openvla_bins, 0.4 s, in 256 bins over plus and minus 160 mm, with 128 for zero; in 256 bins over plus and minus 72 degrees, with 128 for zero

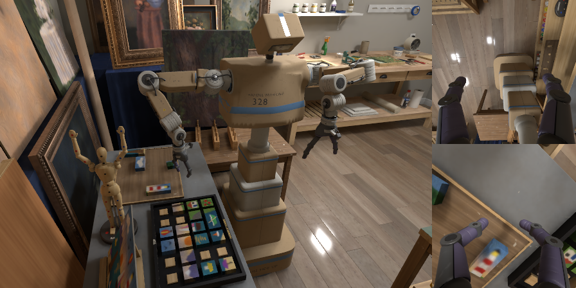R -167 143 1396, 6 81 58, 75 35 -56, 53, tips 0 -35 146, 0 34 147. L 449 41 1184, -2 86 51, -97 11 -23, 126, tips 0 75 146, 0 -74 147. Base. Camera 1648, 2 -86 -50

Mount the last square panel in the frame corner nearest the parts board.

86 94 194 130 159 142 107 128 128 128 128 128 128 128 128 128 128 128 128 255 128 128 128 128 128 128 128 128 128
